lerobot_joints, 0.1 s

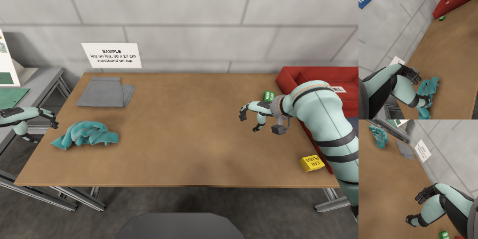R joints 21 44 -7 126 87 -109 45, 419 -230 1043, 0 0 -100, 86 50 0, 40, tips 12 13 105, 17 66 105, 3 65 106. L joints 26 124 -44 130 114 -24 4, 347 379 1092, 0 0 -100, -91 42 0, 40, tips 13 -13 104, 17 -66 105, 3 -66 105. Torso joints 342. Base. Head 0 49. Camera 90 3 1467, 63 0 -78, 0 -100 0
{"right_j1.pos": 21.3, "right_j2.pos": 43.8, "right_j3.pos": -6.8, "right_j4.pos": 126.1, "right_j5.pos": 86.9, "right_j6.pos": -108.6, "right_j7.pos": 45.1, "right_grip.pos": 49, "right_thumb_x.pos": 12.4, "right_thumb_y.pos": 13.3, "right_thumb_z.pos": 104.5, "right_index_x.pos": 17.5, "right_index_y.pos": 65.7, "right_index_z.pos": 105.0, "right_middle_x.pos": 3.3, "right_middle_y.pos": 65.4, "right_middle_z.pos": 105.6, "left_j1.pos": 26.1, "left_j2.pos": 123.9, "left_j3.pos": -44.3, "left_j4.pos": 130.5, "left_j5.pos": 113.9, "left_j6.pos": -23.5, "left_j7.pos": 3.6, "left_grip.pos": 50, "left_thumb_x.pos": 13.0, "left_thumb_y.pos": -13.1, "left_thumb_z.pos": 104.3, "left_index_x.pos": 17.5, "left_index_y.pos": -65.8, "left_index_z.pos": 105.0, "left_middle_x.pos": 3.2, "left_middle_y.pos": -65.8, "left_middle_z.pos": 105.4, "t1.pos": 341.6, "forward.pos": 0.0, "left.pos": 0.0, "turn_left.pos": 0.0, "pan.pos": 0.1, "tilt.pos": 48.6}

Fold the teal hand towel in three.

{"right_j1.pos": 21.2, "right_j2.pos": 43.9, "right_j3.pos": -6.7, "right_j4.pos": 126.1, "right_j5.pos": 87.0, "right_j6.pos": -108.5, "right_j7.pos": 45.0, "right_grip.pos": 50, "right_thumb_x.pos": 12.6, "right_thumb_y.pos": 13.6, "right_thumb_z.pos": 104.5, "right_index_x.pos": 17.4, "right_index_y.pos": 65.8, "right_index_z.pos": 105.0, "right_middle_x.pos": 3.3, "right_middle_y.pos": 65.0, "right_middle_z.pos": 105.5, "left_j1.pos": 26.1, "left_j2.pos": 124.0, "left_j3.pos": -44.2, "left_j4.pos": 130.6, "left_j5.pos": 114.0, "left_j6.pos": -23.6, "left_j7.pos": 3.6, "left_grip.pos": 50, "left_thumb_x.pos": 13.0, "left_thumb_y.pos": -12.9, "left_thumb_z.pos": 104.3, "left_index_x.pos": 17.5, "left_index_y.pos": -65.8, "left_index_z.pos": 104.9, "left_middle_x.pos": 3.2, "left_middle_y.pos": -65.9, "left_middle_z.pos": 105.4, "t1.pos": 341.6, "forward.pos": 0.1, "left.pos": 55.6, "turn_left.pos": 0.0, "pan.pos": 0.2, "tilt.pos": 48.5}
